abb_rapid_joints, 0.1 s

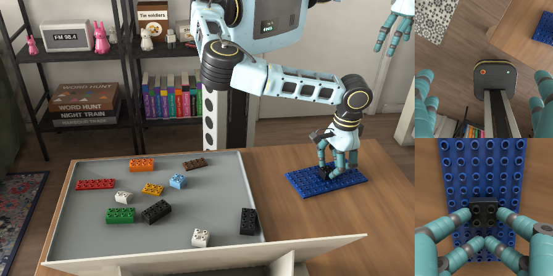R joints 81 34 -93 85 -97 82 68, 515 -146 32, -1 -1 -100, -96 27 1, 26, tips 19 -21 130, 19 21 131, -19 7 127, -19 -7 127. L joints 95 31 -67 95 -83 115 -23, 453 115 287, 0 0 -100, 0 -100 0, 112, tips 19 66 131, 19 -66 131, -19 -66 131, -19 66 131. Torso joints 617. Base. Camera 938 -831 655, -67 46 -58, 57 82 -1
T_ROB_R: MoveAbsJ [80.8,33.6,-93.4,85.4,-96.9,81.8,68.4], vmax, fine, tool0;
T_ROB_R: g_MoveTo 26.0;
T_ROB_R: Set_thumb [18.6,-21.1,130.5];
T_ROB_R: Set_index [18.6,21.0,131.2];
T_ROB_R: Set_middle [-18.6,6.7,127.1];
T_ROB_R: Set_ring [-18.6,-6.7,127.1];
T_ROB_L: MoveAbsJ [94.7,31.1,-66.6,95.5,-83.0,115.2,-23.3], vmax, fine, tool0;
T_ROB_L: g_MoveTo 111.7;
T_ROB_L: Set_thumb [18.6,66.1,131.0];
T_ROB_L: Set_index [18.6,-66.1,131.0];
T_ROB_L: Set_middle [-18.6,-66.1,131.0];
T_ROB_L: Set_ring [-18.6,66.1,131.0];
Set_torso [616.8];
Set_base [0.0,0.0,0.0];

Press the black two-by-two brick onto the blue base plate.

T_ROB_R: MoveAbsJ [80.7,33.7,-93.5,85.5,-97.0,81.7,68.4], vmax, fine, tool0;
T_ROB_R: g_MoveTo 11.3;
T_ROB_R: Set_thumb [18.6,-9.8,126.9];
T_ROB_R: Set_index [18.6,2.8,124.4];
T_ROB_R: Set_middle [-18.6,3.8,126.0];
T_ROB_R: Set_ring [-18.6,-3.8,126.0];
T_ROB_L: MoveAbsJ [94.7,31.1,-66.6,95.4,-83.1,115.2,-23.3], vmax, fine, tool0;
Set_base [-0.1,0.2,0.0];
